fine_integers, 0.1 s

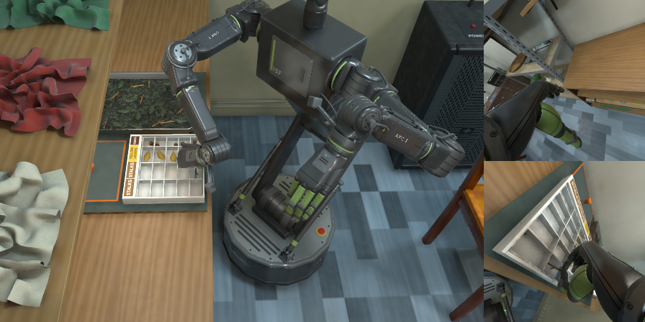R 421 -71 47, -48 -26 -84, 65 -75 -14, 0, tips 18 37 106, 19 53 108, 7 44 66, -10 41 59, -22 41 54. L 463 376 384, 0 0 -100, -100 0 0, 96, tips 15 12 123, 21 -106 124, 4 -106 125, -13 -107 122, -28 -104 102. Base. Camera 1019 697 1231, -47 -44 -77, -72 69 5
42084,-7067,4692,27358,10879,-8743,0,1758,3708,10611,1892,5308,10782,652,4443,6585,-992,4122,5937,-2166,4115,5377,46277,37603,38417,22207,-22190,-29,9600,1507,1198,12309,2108,-10566,12424,399,-10620,12530,-1253,-10689,12155,-2814,-10438,10222,0,0,0

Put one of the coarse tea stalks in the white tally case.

42003,-7038,3991,27365,10875,-8727,0,1749,3975,10468,1896,5043,10632,648,4451,6586,-1041,4079,6000,-2083,4025,5437,46262,37578,38430,22208,-22193,-54,9600,1507,1198,12309,2108,-10566,12424,399,-10620,12530,-1253,-10689,12155,-2814,-10438,10222,1,20,-1
